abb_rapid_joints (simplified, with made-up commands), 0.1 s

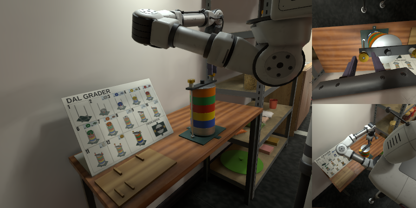R joints -23 109 72 125 -115 -93 -106, 501 -252 283, 1 0 -100, -2 100 0, 42. Torso joints 626. Base. Camera 175 540 407, 63 -72 -30, -77 -63 -9
MoveAbsJ [-23.2,108.7,72.3,124.8,-115.1,-93.3,-106.4], v10, fine, tool0;
g_MoveTo 42.0;
Set_torso [626.3];
Set_base [0.0,0.0,0.0];

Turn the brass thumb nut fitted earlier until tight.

MoveAbsJ [-23.1,107.9,73.4,125.4,-114.1,-92.5,-106.5], v80, fine, tool0;
Set_base [0.0,-0.1,0.0];
